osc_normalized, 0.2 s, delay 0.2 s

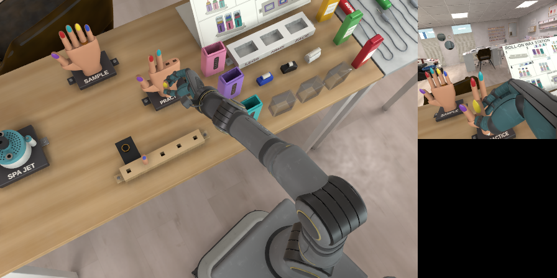R 569 -36 198, 63 50 -59, 63 -78 1, 12, tips 13 25 104, 18 49 106, 3 49 105. Base. Camera 177 239 1061, 24 -27 -93, -69 -73 3

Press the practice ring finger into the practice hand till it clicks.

[0.084, -0.086, 0.059, -0.003, 0.001, 0.208, 1.00, 0.000, 0.000, 0.000, 0.000, 0.000, 0.000, 0.000, 0.000, 0.000, 0.000, 0.000, 0.000]
